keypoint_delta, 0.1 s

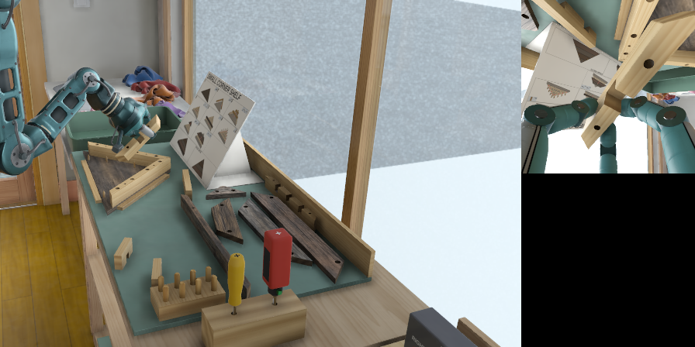R -297 503 1466, 27 58 77, -76 -36 53, 22, tips 0 -21 152, 16 9 152, -16 9 152. Base. Camera 725, 2 39 92, 100 -4 0

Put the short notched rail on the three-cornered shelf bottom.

R501511550474519491490539470t500509496i497492497m503493497 B500500500
